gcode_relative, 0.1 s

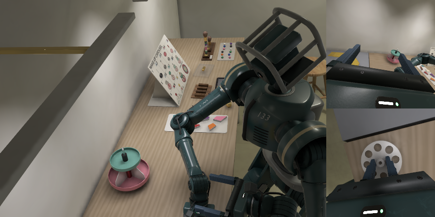R 409 143 20, 17 33 -93, 88 -47 -1, 29. L 410 262 394, 75 -66 -7, -66 -75 0, 110. Base. Camera 619 872 1171, -16 -79 -59, -95 28 -12

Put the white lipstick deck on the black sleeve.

T1 G91 G1 X0.0 Y0.0 Z0.0 A0.0 B0.0 C0.0 S0.0
